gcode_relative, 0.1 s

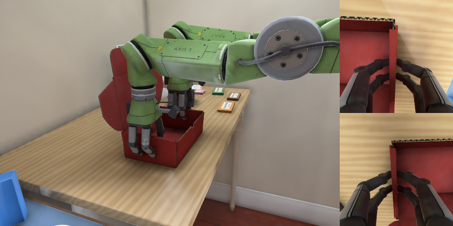R 657 -111 57, 0 0 -100, 2 100 0, 5, tips 19 -14 146, 18 7 146, -18 7 146, -18 -14 148. L 665 117 34, 0 0 -100, 0 100 0, 5, tips 18 4 143, 18 -16 143, -18 -17 143, -18 4 143. Base. Camera 378 621 357, 37 -86 -35, -92 -39 -3

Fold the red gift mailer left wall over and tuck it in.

T1 G91 G1 X0.0 Y0.0 Z0.0 A0.0 B0.0 C0.0 S6.6
T1 M100 (thumb) 0.0 -1.7 0.5
T1 M100 (index) 0.0 1.4 0.4
T1 M100 (middle) 0.0 1.4 0.3
T2 G91 G1 X0.4 Y-0.4 Z-1.4 A0.0 B0.0 C0.0 S6.4
T2 M100 (thumb) 0.0 1.3 0.4
T2 M100 (index) 0.0 -1.5 0.2
T2 M100 (middle) 0.0 -1.5 0.2
